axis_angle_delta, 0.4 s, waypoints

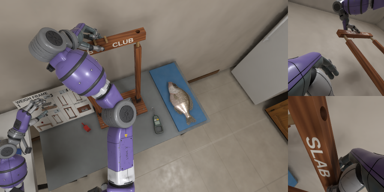R 559 -318 1458, -5 -73 -68, 100 -2 -5, 24, tips 19 31 125, 24 70 125, 5 70 124, -10 41 66. L 522 31 1201, 57 -69 -44, -32 31 -90, 59, tips 15 -9 125, 23 -84 125, 7 -84 125, -10 -40 66. Base. Camera 106 -298 1946, 36 -18 -92, -38 -93 3

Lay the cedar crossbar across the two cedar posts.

right position: 0.0 0.0 -4.0; gripper: 0.9; thumb: 0.1 3.5 -1.5; index: -0.2 -1.7 -0.5; middle: 0.0 -1.6 -0.7; ring: 0.0 0.0 -0.1
left rotation: -0.54 -0.04 -0.84 0.1; gripper: 5.9; thumb: 0.0 0.0 0.0; index: 0.0 0.0 0.0; middle: 0.0 -0.1 0.0; ring: 0.0 0.0 0.0
base: 0.0 0.0 0.0
